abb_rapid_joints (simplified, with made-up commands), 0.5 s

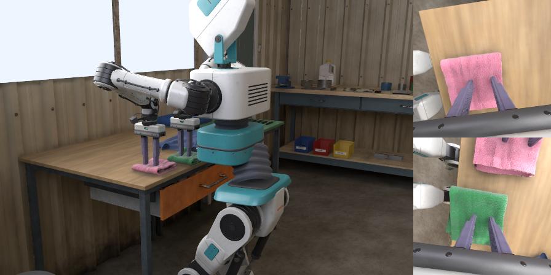R joints 116 29 -128 125 -84 57 -3, 340 -122 832, 0 0 -100, 100 0 0, 30. L joints 105 21 -116 110 -83 66 -6, 387 65 828, 0 0 -100, 100 1 0, 43. Torso joints 315. Base. Camera -670 1351 1303, 51 -83 -22, -85 -52 0
T_ROB_R: MoveAbsJ [115.7,28.6,-127.9,125.2,-84.2,57.4,-2.6], v10, fine, tool0;
T_ROB_R: g_MoveTo 30.1;
T_ROB_L: MoveAbsJ [105.0,21.1,-116.5,109.6,-82.9,65.9,-6.0], v10, fine, tool0;
T_ROB_L: g_MoveTo 43.1;
Set_torso [314.9];
Set_base [0.0,0.0,0.0];

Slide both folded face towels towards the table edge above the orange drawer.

T_ROB_R: MoveAbsJ [115.3,28.4,-128.0,125.0,-84.7,57.2,-2.9], v10, fine, tool0;
T_ROB_L: MoveAbsJ [104.7,20.9,-116.6,109.6,-83.2,65.7,-5.8], v10, fine, tool0;
